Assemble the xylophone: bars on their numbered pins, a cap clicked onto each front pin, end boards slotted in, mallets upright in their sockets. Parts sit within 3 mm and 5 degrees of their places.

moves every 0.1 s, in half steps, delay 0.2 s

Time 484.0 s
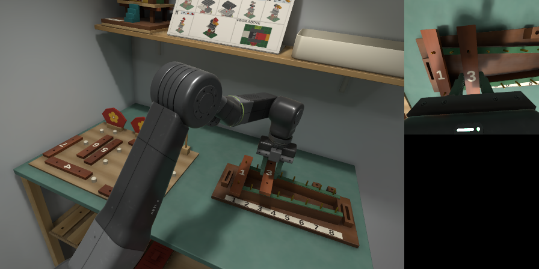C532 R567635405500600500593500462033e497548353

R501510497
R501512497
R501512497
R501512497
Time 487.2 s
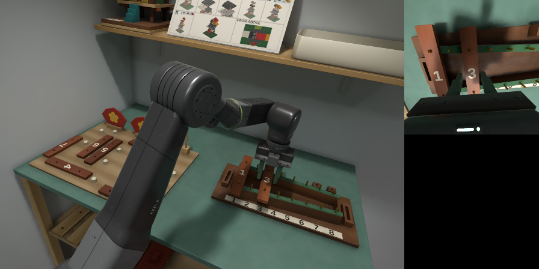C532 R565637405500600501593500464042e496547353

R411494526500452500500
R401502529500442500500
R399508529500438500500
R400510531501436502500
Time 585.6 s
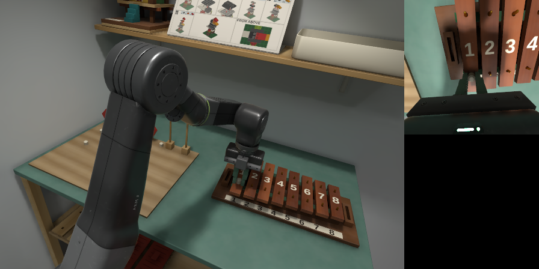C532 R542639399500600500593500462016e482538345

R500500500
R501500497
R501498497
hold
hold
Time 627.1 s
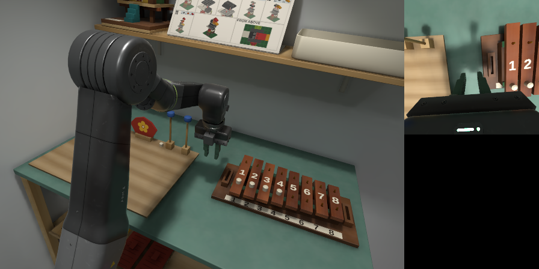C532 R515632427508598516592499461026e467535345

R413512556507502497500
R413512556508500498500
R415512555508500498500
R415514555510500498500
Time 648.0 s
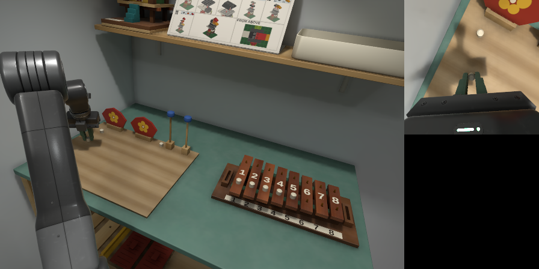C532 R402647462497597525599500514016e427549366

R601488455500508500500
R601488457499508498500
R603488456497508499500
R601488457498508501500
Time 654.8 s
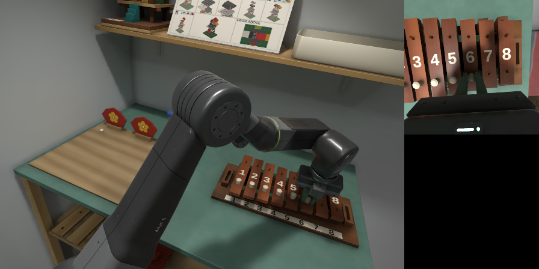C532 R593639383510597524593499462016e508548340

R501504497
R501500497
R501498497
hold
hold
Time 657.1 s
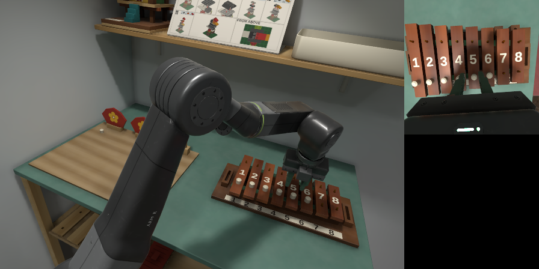C532 R577630392508597524594500467032e494541339

R407508552503488501500
R405508551503488501500
R405508551504488503500
R407508552504488503500
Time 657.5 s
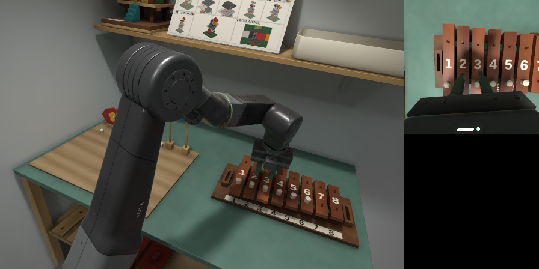C532 R556632404505596527597502475032e483537340

R407508552504488503500
R405506553505488502500
R405508553505488502500
R407508552504490500500
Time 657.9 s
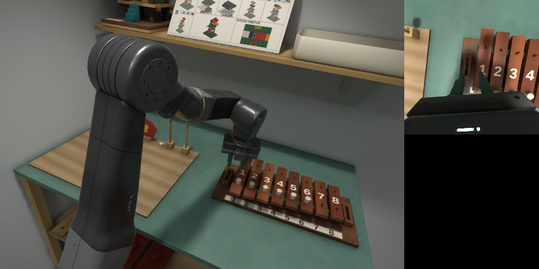C532 R535633416502596529599503484032e475535340

R407508552504490500500
R405506553505488502500
R407508552504488503500
R407508552504488503500
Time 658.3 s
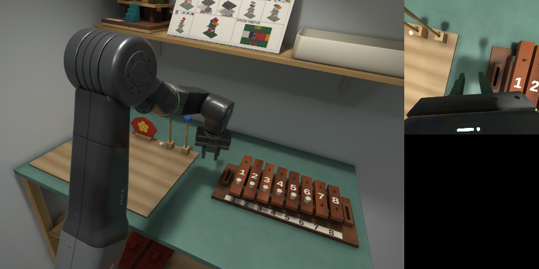C532 R513634428499595532600503492032e468534342

R407508552504488500500
R405506553504490500500
R405506553505490502500
R407506552505488502500
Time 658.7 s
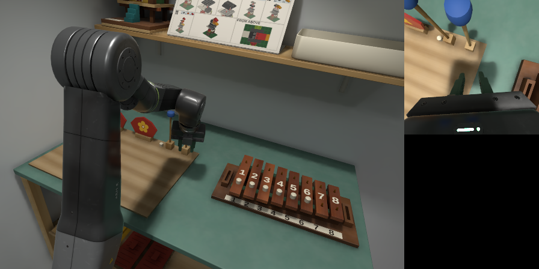C532 R492636440496594534600504501032e462535346

R407508552506488499500
R407506552506488499500
R407506552505488502500
R407508552505490502500
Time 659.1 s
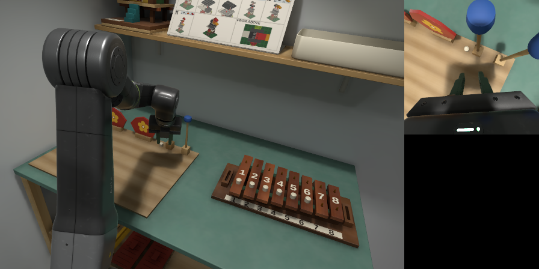C532 R471637452493593537600503509032e455537352

R405508553504490500500
R405506553506488499500
R407506552507488501500
R407506552505490502500
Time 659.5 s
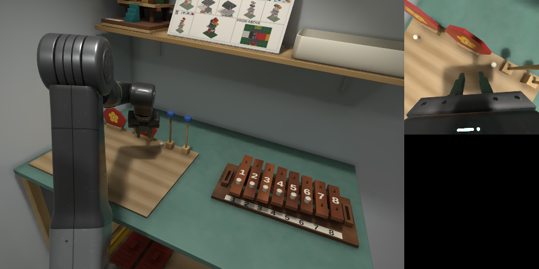C532 R450639464490591540598503518032e448541360

R407506552504490500500
R405506553506490499500
R406506550506490499500
R408508549506490499500
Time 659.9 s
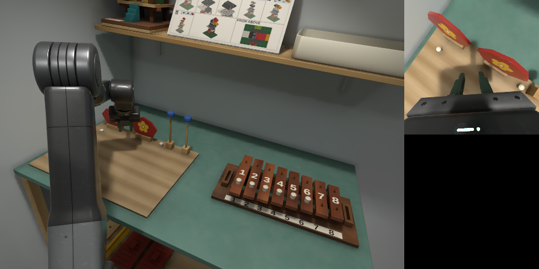C532 R428640476487590542597502526032e439547368

R414510547505490502500
R428518540504492500500
R445526530
R468528517503498501500
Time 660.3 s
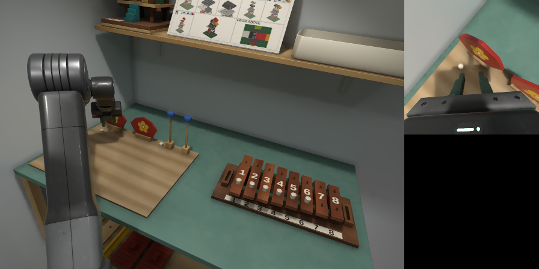C532 R408642487484588544594500533032e430555376

R485524507
R497514499
hold
hold
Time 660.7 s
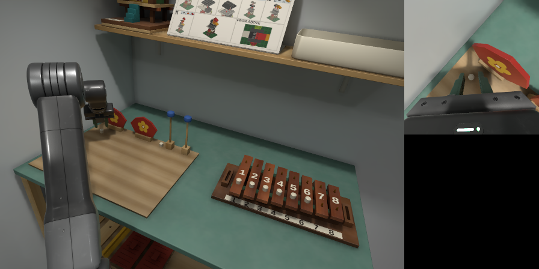C532 R402648491484588545594500534032e427559380

hold
hold
hold
R501498497
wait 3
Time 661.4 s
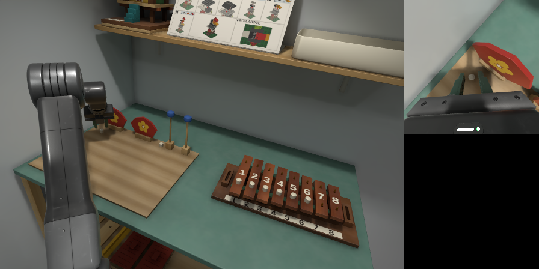C532 R402648491484588545594500534032e427559379

R501508497
R501516497
R499522498
R499522498
R501518497
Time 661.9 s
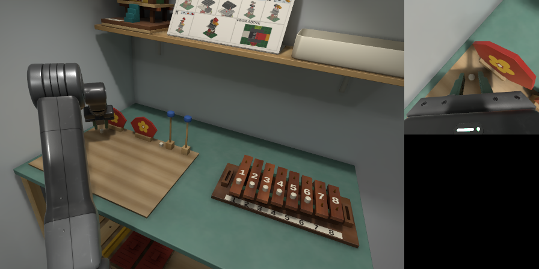C532 R402650491484588545594500534032e427560380

R503510496
hold
hold
hold
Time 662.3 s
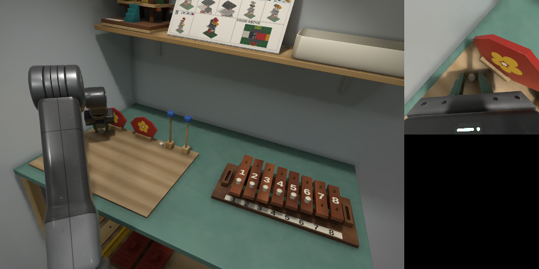C532 R402654491484588545594500534032e427561381

R502500499500500500468
hold
R501500497
hold
hold
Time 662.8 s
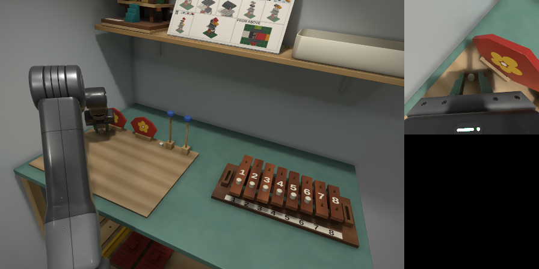C532 R402654491484588545594500534032e427561381

hold
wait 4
R501484497
R503470496
R516468488500502500500
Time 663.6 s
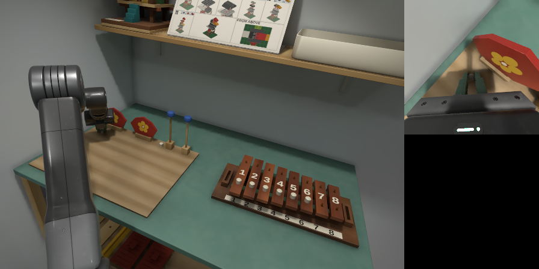C532 R402652491484588545594500534016e427560381

R536474479
R563482464500504500500
R582488453498506501500
R593490448498508501500
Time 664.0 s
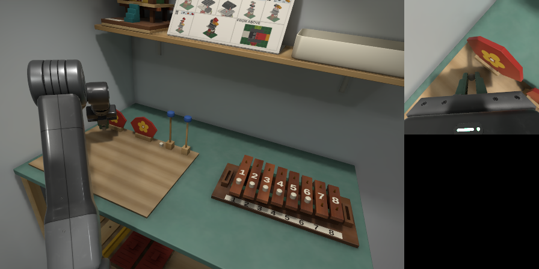C532 R410647486484588545595500532016e431555376

R596490446499510498500
R595490444499512498500
R595490444497510499500
R598492445497510499500
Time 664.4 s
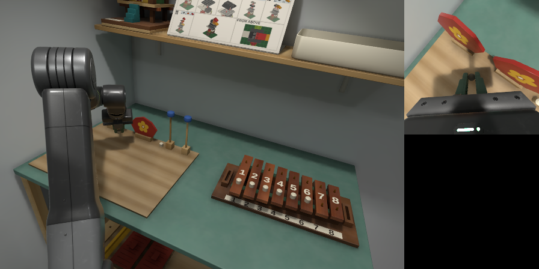C532 R430644475488588546597500525016e441546367

R598492445497512499500
R595492444497512499500
R596490446500510500500
R596490446500510500500
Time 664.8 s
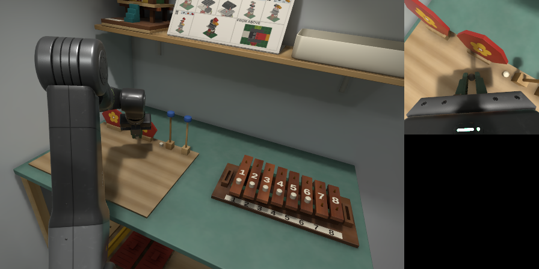C532 R452642463492589545599500517016e449540358

R595492444497510499500
R597492444497510499500
R598492445499512498500
R596492446499512498500
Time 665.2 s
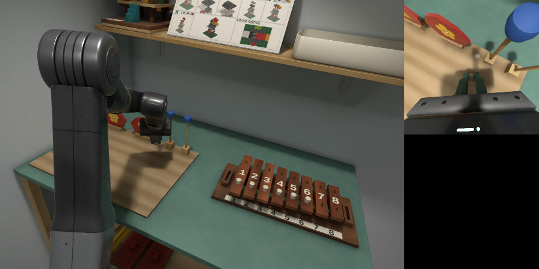C532 R473640451495589545600501510016e457536350

R596492446500512500500
R598492445500510500500
R598492445499510498500
R596492446499512498500
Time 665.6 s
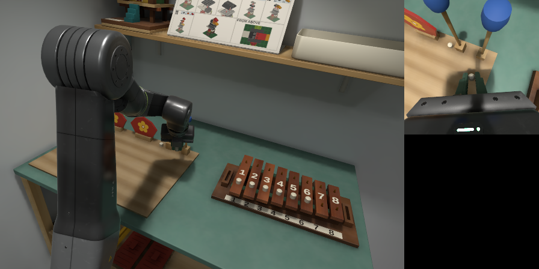C532 R494638440499589546600500501016e462534343

R596492446500512500500
R598492445500510500500
R598492445499510498500
R596492446499512498500
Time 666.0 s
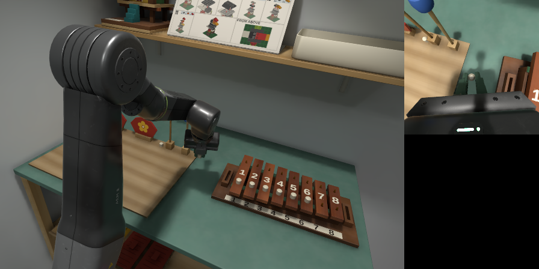C532 R516636428503589546600500493016e468533338

R596492446500512500500
R596492446500510500500
R598492445500510500500
R598492445500512500500
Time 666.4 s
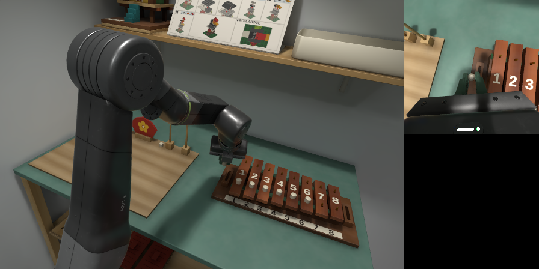C532 R537634416507589545599500485016e475534336

R596492446499512498500
R596492446501510497500
R595492444502510499500
R598494445502512499500
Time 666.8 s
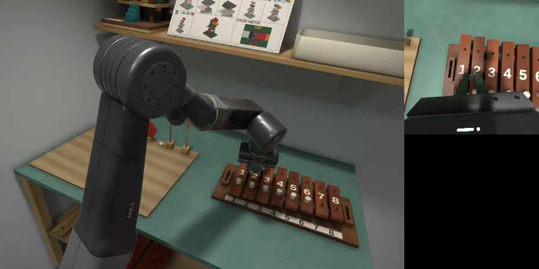C532 R559631405511589545597500477016e483536335

R596492446500512500500
R596492446500510500500
R596492446502510499500
R595496447502510499500
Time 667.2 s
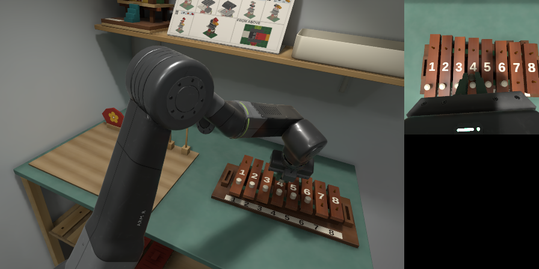C532 R580629393514589544595500469016e494539334

R591500449502508499500
R577510457502506499500
R557522467
R533528480500504500500
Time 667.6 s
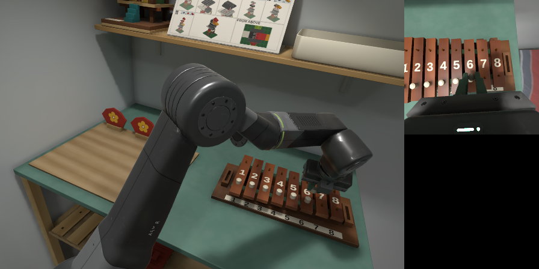C532 R599629382517588545593500464016e506545333

R514528491
R504518498499500498500
hold
hold
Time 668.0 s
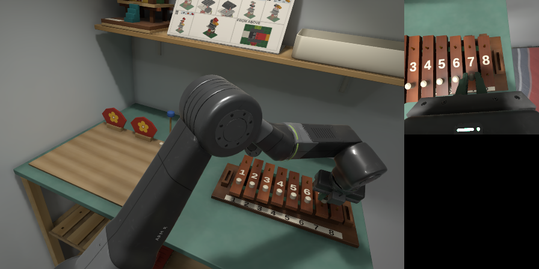C532 R604634380518588544593500462016e510548333

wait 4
R502504499
hold
hold
hold
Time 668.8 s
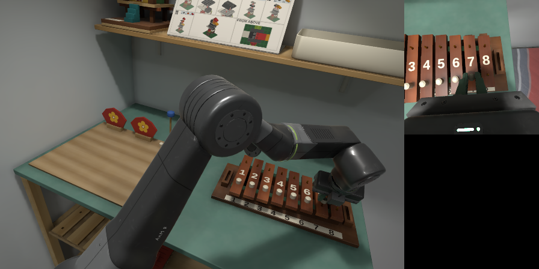C532 R603634380518588544593500462016e510548333

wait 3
R501504497
R502508499
R502512499
R502512499
R501510497
R501510497
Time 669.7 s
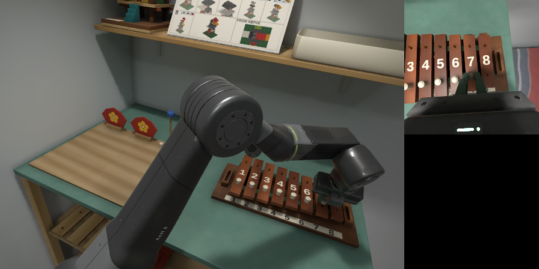C532 R604636380518588544593500462016e511548333

R501510497
R502506499
hold
hold
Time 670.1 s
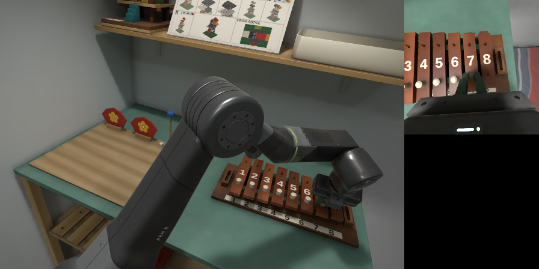C532 R603637380518588544593500462016e511548333

hold
R501516497
R501528497
R501532497
R501538497
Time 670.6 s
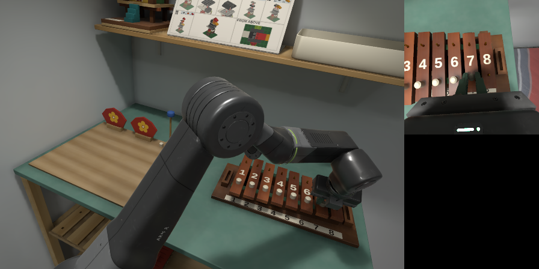C532 R604638380519587545593499462016e512548333

hold
hold
R502518499
R502506499
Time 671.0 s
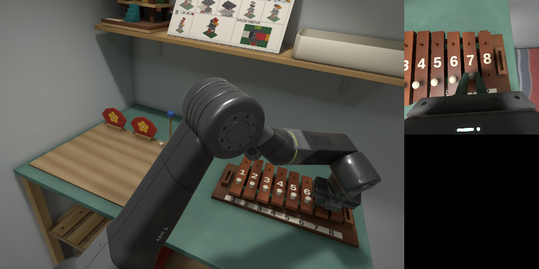C532 R603639380519587545593499462016e512549333

R502502499
R502500499
hold
hold
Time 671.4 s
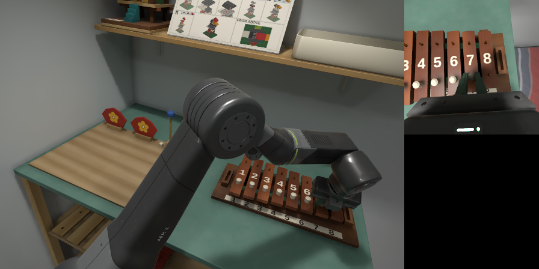C532 R604639380518588544593500462016e512549334

hold
R502502499500500500513
hold
hold
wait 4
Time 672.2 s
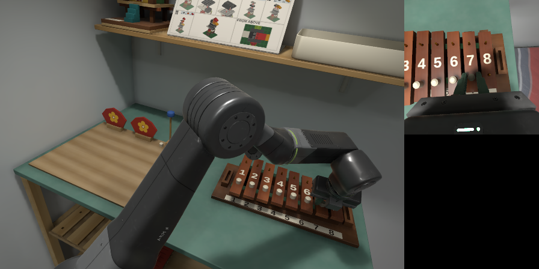C532 R604639380518588544593500462029e512549334

hold
R502492499
R502484499499500503500
R499488498487500506500
R498496496475500512500
R500498496468500513500
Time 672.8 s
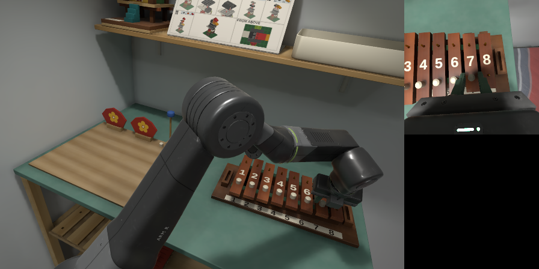C532 R604636380517589543593500462029e512549334

R502498495468500513500
R500498496468500513500
R500498496468500513500
R501498497473500513500
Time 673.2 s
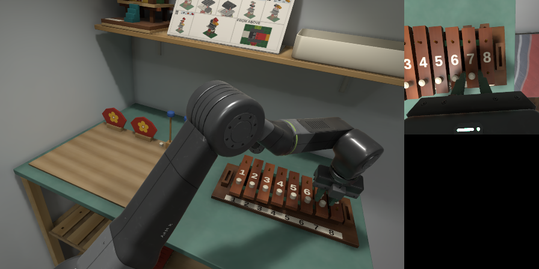C532 R603635379508598521593500462029e515553341

R502498499476500511500
R501500497485500507500
hold
hold
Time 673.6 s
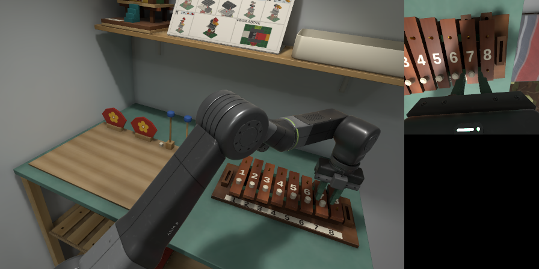C532 R603634379500600501593500462029e519559347

R502502499
R502502499500500500471
hold
hold
hold
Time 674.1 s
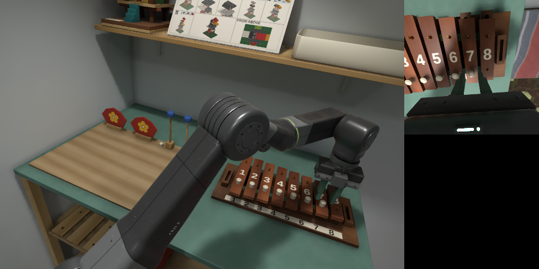C532 R603634379500600500593500462028e519559347

hold
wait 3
R501508497
R502514499
R502524499
